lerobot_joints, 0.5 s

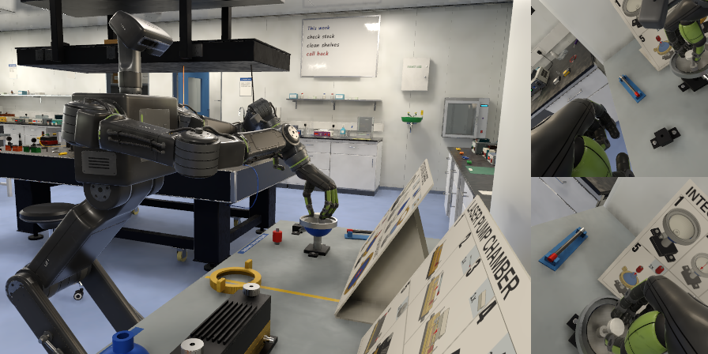R joints 80 11 -81 81 -132 79 -114, 573 35 108, -3 2 -100, 100 9 -3, 18, tips 15 29 124, 21 62 126, 4 62 125, -12 56 122, -28 58 109. L joints 64 62 -51 130 59 -91 58, 439 238 182, 0 -1 -100, -100 1 0, 11, tips 18 -28 106, 18 -65 108, 6 -43 74, -10 -40 66, -21 -39 60. Torso joints 378. Base. Camera 735 -1071 379, -27 95 -16, 96 28 2
{"right_j1.pos": 80.1, "right_j2.pos": 11.0, "right_j3.pos": -81.3, "right_j4.pos": 81.2, "right_j5.pos": -132.1, "right_j6.pos": 78.6, "right_j7.pos": -113.6, "right_grip.pos": 19, "right_thumb_x.pos": 15.4, "right_thumb_y.pos": 28.7, "right_thumb_z.pos": 124.4, "right_index_x.pos": 20.9, "right_index_y.pos": 62.0, "right_index_z.pos": 125.6, "right_middle_x.pos": 4.1, "right_middle_y.pos": 61.8, "right_middle_z.pos": 125.0, "right_ring_x.pos": -12.4, "right_ring_y.pos": 56.1, "right_ring_z.pos": 121.9, "right_little_x.pos": -28.1, "right_little_y.pos": 58.3, "right_little_z.pos": 109.5, "left_j1.pos": 64.5, "left_j2.pos": 61.6, "left_j3.pos": -50.6, "left_j4.pos": 129.7, "left_j5.pos": 58.5, "left_j6.pos": -91.3, "left_j7.pos": 57.5, "left_grip.pos": 11, "left_thumb_x.pos": 18.1, "left_thumb_y.pos": -28.4, "left_thumb_z.pos": 105.9, "left_index_x.pos": 17.8, "left_index_y.pos": -64.8, "left_index_z.pos": 107.6, "left_middle_x.pos": 6.3, "left_middle_y.pos": -43.3, "left_middle_z.pos": 74.2, "left_ring_x.pos": -9.8, "left_ring_y.pos": -40.3, "left_ring_z.pos": 65.9, "left_little_x.pos": -21.4, "left_little_y.pos": -39.2, "left_little_z.pos": 59.7, "t1.pos": 377.6, "forward.pos": 0.0, "left.pos": 0.0, "turn_left.pos": 0.0}

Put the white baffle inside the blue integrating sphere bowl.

{"right_j1.pos": 79.5, "right_j2.pos": 11.0, "right_j3.pos": -81.8, "right_j4.pos": 81.1, "right_j5.pos": -132.7, "right_j6.pos": 77.8, "right_j7.pos": -113.3, "right_grip.pos": 3, "right_thumb_x.pos": 16.2, "right_thumb_y.pos": 34.1, "right_thumb_z.pos": 123.3, "right_index_x.pos": 20.4, "right_index_y.pos": 57.6, "right_index_z.pos": 124.2, "right_middle_x.pos": 4.5, "right_middle_y.pos": 60.0, "right_middle_z.pos": 124.8, "right_ring_x.pos": -12.4, "right_ring_y.pos": 56.1, "right_ring_z.pos": 121.9, "right_little_x.pos": -28.0, "right_little_y.pos": 58.2, "right_little_z.pos": 109.5, "left_j1.pos": 64.5, "left_j2.pos": 61.6, "left_j3.pos": -50.6, "left_j4.pos": 129.7, "left_j5.pos": 58.5, "left_j6.pos": -91.3, "left_j7.pos": 57.5, "left_grip.pos": 11, "left_thumb_x.pos": 17.9, "left_thumb_y.pos": -27.8, "left_thumb_z.pos": 105.9, "left_index_x.pos": 17.3, "left_index_y.pos": -65.0, "left_index_z.pos": 107.3, "left_middle_x.pos": 6.3, "left_middle_y.pos": -43.5, "left_middle_z.pos": 73.9, "left_ring_x.pos": -9.9, "left_ring_y.pos": -39.9, "left_ring_z.pos": 65.4, "left_little_x.pos": -21.2, "left_little_y.pos": -39.2, "left_little_z.pos": 59.7, "t1.pos": 377.6, "forward.pos": -0.1, "left.pos": -0.2, "turn_left.pos": 0.0}
